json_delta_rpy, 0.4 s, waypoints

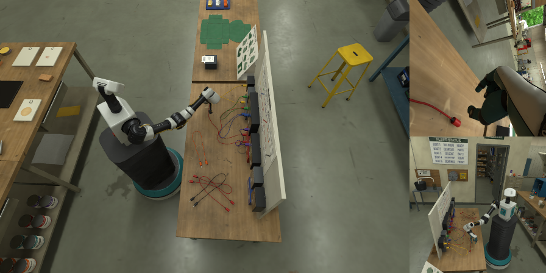R 614 -44 93, 37 33 -87, -68 73 -1, 19, tips 15 23 124, 15 71 125, 6 43 74, -10 40 66, -22 39 60. Base. Camera 17 -968 1562, 25 40 -88, 80 -60 -5

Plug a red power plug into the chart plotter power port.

{"arm": {"position": {"x": -3.2, "y": 0.1, "z": 2.3}, "rotation": {"roll": 0.0, "pitch": 0.0, "yaw": -0.1}, "grip": 0.19, "thumb": {"thumb_x": -0.1, "thumb_y": 0.1, "thumb_z": 0.0}, "index": {"index_x": -0.4, "index_y": 0.5, "index_z": 0.0}, "middle": {"middle_x": -0.4, "middle_y": 0.2, "middle_z": -0.2}, "ring": {"ring_x": -0.1, "ring_y": 0.1, "ring_z": -0.6}, "little": {"little_x": 0.1, "little_y": 0.0, "little_z": 0.1}}, "base": {"forward": 12.2, "left": -1.0, "turn_left": 0.0}}
